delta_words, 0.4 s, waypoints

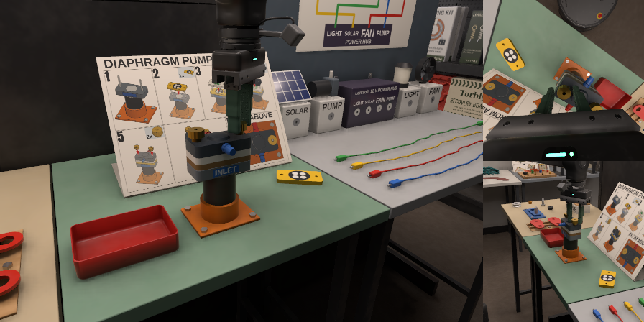R -1 162 544, 0 100 0, -40 0 -92, 36. Camera 340, 0 40 92, 100 -1 0

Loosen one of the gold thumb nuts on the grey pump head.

R right 0 cw 2 close 36
